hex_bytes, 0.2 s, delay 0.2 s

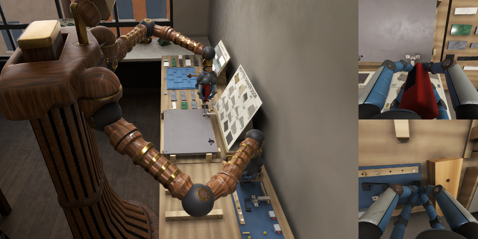R 316 1026 978, -1 99 17, 70 -12 71, 7, tips 0 -13 178, 12 0 178, 2 13 178, -11 -1 178. L 164 894 1553, -1 100 -1, -74 0 67, 35, tips 0 29 176, 29 -4 176, 0 -25 176, -26 -1 176. Base. Camera 1097, 0 57 82, 100 1 0

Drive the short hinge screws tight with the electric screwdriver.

800800800800800800FFF800800800800800800800800800800800800802806806800800800E50800800800800800800800800800800800800800800800
